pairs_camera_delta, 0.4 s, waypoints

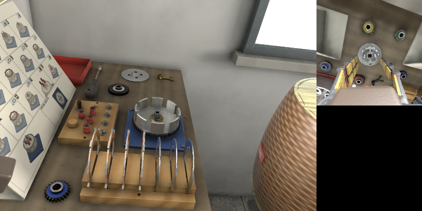R -238 202 283, -12 83 55, -35 -55 76, 75. Base. Camera 1256, 12 -83 -55

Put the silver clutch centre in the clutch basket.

position x=-3 y=+7 z=+8 rotation rx=-0.5 ry=+0.5 rz=+0.1 | base forward=+0 left=+0 turn_left=+0.0
